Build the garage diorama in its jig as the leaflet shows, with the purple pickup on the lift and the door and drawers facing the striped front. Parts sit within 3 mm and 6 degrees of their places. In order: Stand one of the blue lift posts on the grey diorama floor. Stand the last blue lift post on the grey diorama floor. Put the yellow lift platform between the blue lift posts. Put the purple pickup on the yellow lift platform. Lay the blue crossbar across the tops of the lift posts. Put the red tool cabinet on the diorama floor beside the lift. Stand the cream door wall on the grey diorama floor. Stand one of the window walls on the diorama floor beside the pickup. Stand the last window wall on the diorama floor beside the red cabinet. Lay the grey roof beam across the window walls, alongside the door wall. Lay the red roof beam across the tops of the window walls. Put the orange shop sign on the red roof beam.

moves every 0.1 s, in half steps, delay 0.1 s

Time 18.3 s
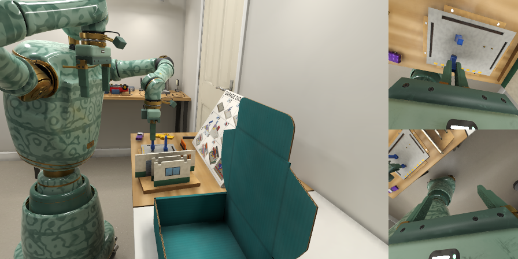C517 R427533427499600500488500401110e388500371 L461587488501600500525500403009e462517558

L500508500
L500512500
L500510500
hold
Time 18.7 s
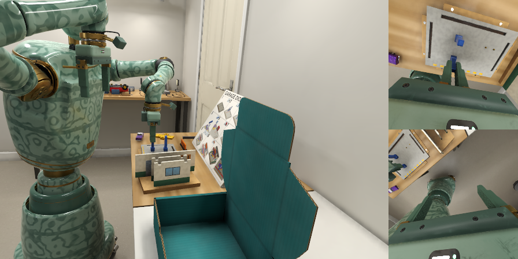C517 R427533427499600500488500401110e388500371 L461589488501600500525500403009e462518558

hold
L498500501500500500513
hold
hold
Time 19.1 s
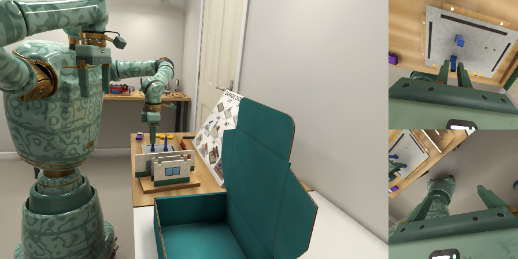C517 R427533427499600500488500401110e388500371 L461589488501600500525500403022e462518558

hold
L500490500
L500476500
L500460504
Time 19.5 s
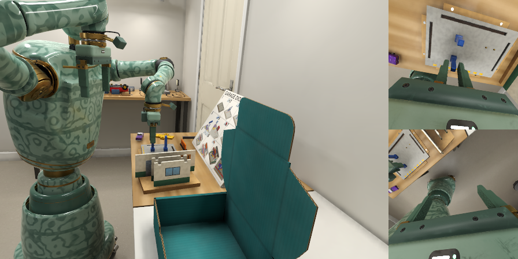C517 R427533427499600500488500401110e388500371 L461587488501600500525500403022e462517558

L500450509500502500500
L501458526500508500500
L505476551500514500500
L507494574501518502500
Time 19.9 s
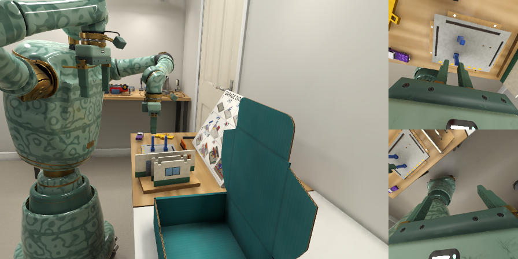C517 R427533427499600500488500401110e388500370 L461579494501600500520500402022e461512565

L509508591501522502500
L508516598500522500540e485530598
L509518600500522500540e478534602
L509518600501522502540
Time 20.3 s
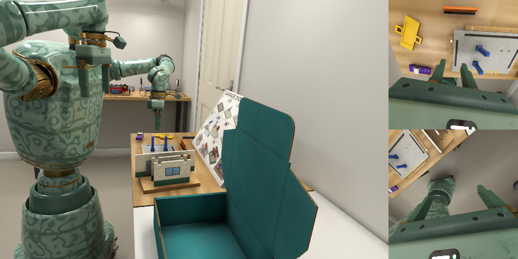C517 R427533427499600500488500401110e388500370 L464582515501600499503499400062e458517586

L509518600501522502530
L507520597500522500519
L508520594500522500500
L508524581503520501500
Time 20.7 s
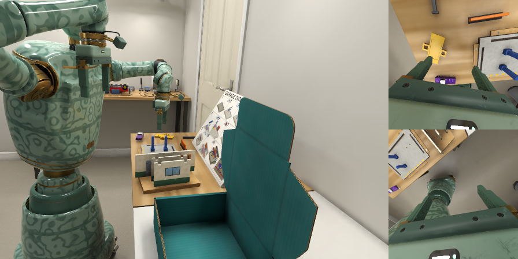C517 R427533427499600500488500401110e388500370 L465586534501600499488499401096e451521602

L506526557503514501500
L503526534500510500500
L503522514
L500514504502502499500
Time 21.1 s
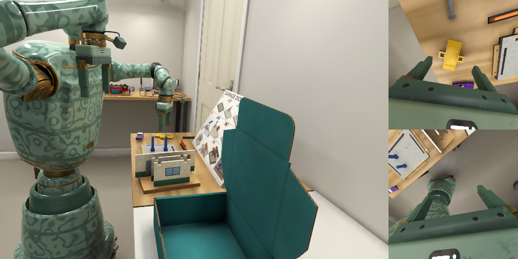C517 R427533427499600500488500401110e388500370 L467592545500600499478499402096e443527613

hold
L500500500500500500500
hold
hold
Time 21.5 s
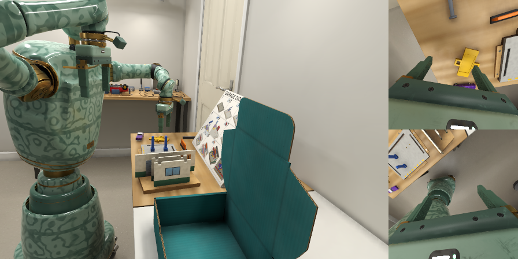C517 R427533427499600500488500401110e388500371 L467593545500600500478500402096e443528613

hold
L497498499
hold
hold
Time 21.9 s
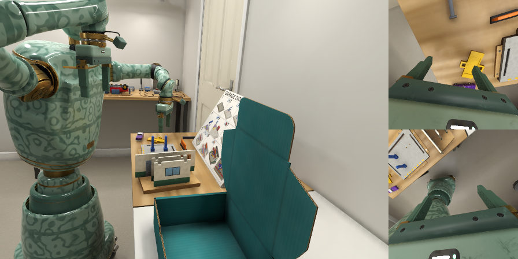C517 R427533427499600500488500401110e388500371 L467592545500600500478500402096e443528613

L495500489
L489498477
L482498462
L477498453
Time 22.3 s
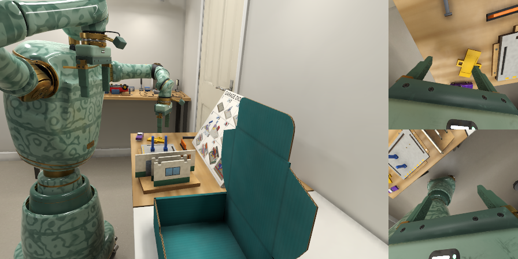C517 R427533427499600500488500401110e388500371 L465592540500600500478500402096e446527609

L480498459
L484498468
L487498477
L490498485
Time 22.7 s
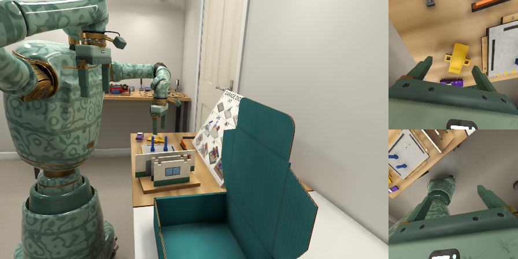C517 R427533427499600500488500401110e388500371 L461592533500600500478500402096e451526603

hold
hold
L500498500
hold
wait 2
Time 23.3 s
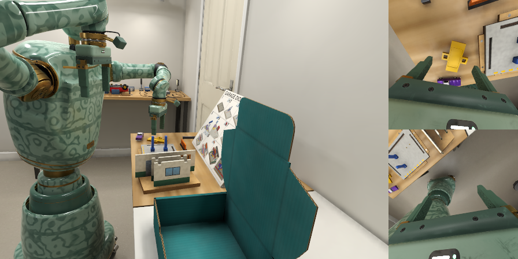C517 R427533427499600500488500401110e388500371 L461592531500600500478500402096e451526602

L498518496501502502500
L497536493
L498542492
L498538496
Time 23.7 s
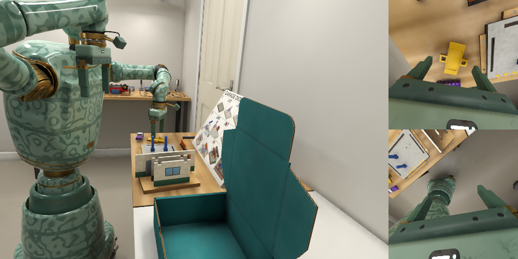C517 R427533427499600500488500401110e388500371 L461598530499600500477500403096e452530600

L497530499
L498520501
L500508500
L500502500
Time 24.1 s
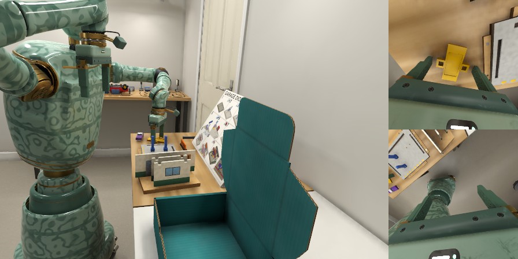C517 R427533427499600500488500401110e388500371 L460603530499600500477500403096e452533600

hold
L498500501500500500473
hold
L500498500
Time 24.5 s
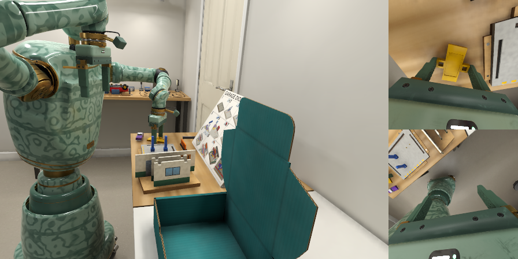C517 R427533427499600500488500401110e388500371 L460603530499600500477500403073e452533600

hold
hold
L498500501500500500494
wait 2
L500482500500502500500
L500464496500508500500
L503454483500518500500
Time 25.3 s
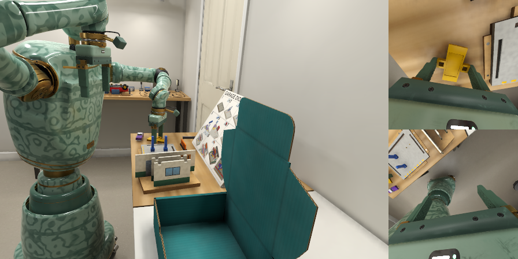C517 R427533427499600500488500401110e388500371 L461601530499600500476500403073e452531600

L505454469500528500500
L508458456500536500500
L509464449500538500500
L510466446499538498500
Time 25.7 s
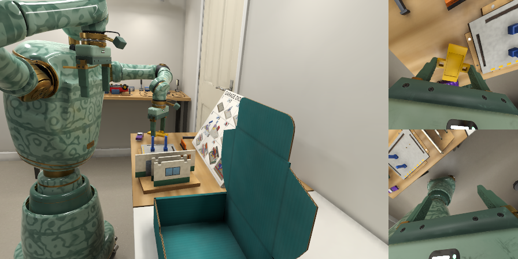C517 R427533427499600500488500401110e388500371 L462592524499600500458500409073e455527595

L509468445499538498500e519496453
L509468445499538498500
L510468446500538500500
L510468446500538500500
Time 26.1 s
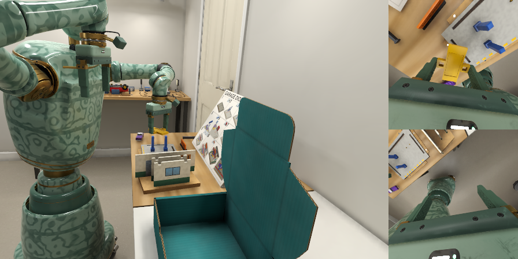C517 R427533427499600500488500401110e388500371 L464584510500600500431500428073e460524581

L509468445497538499500
L509468445497538499500
L510470446499536498500
L509478451499536498500
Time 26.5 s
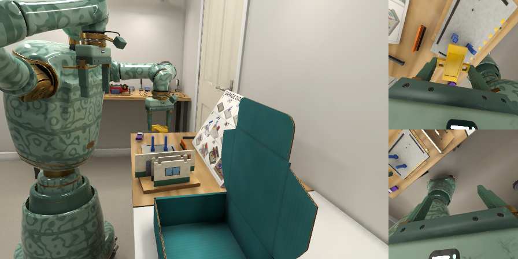C517 R427533427499600500488500401110e388500371 L466577498500600500413500451073e462522569

L507486454500534500500
L505504469500528500500
L503518483499520498500
L499522494499510498500
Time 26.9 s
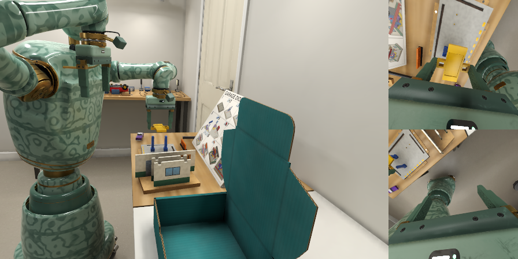C517 R427533427499600500488500401110e388500371 L467576490500600500404500472073e463525562

L497520499
L500514500
L500510500
hold
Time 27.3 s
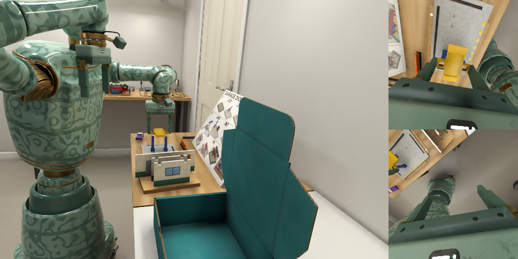C517 R427533427499600500488500401110e388500371 L468580489500600500403500475073e463527561

hold
hold
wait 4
L499500503
L499500503501500502500
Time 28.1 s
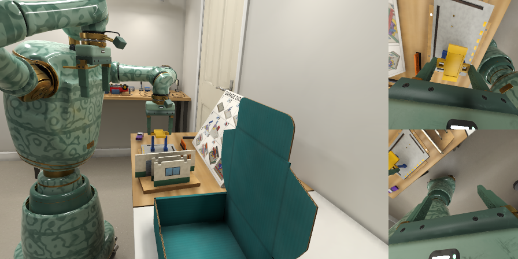C517 R427533427499600500488500401110e388500371 L468581490500600500403500475073e463527561

L499502503
L498506501
L498510501
L498510501
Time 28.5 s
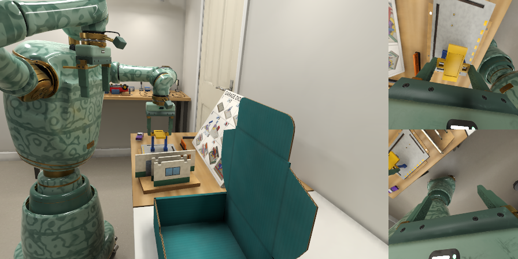C517 R427533427499600500488500401110e388500371 L467582490499600501403500475073e463528561

L498510501
L498510501
L500510500
L500510500e499516498
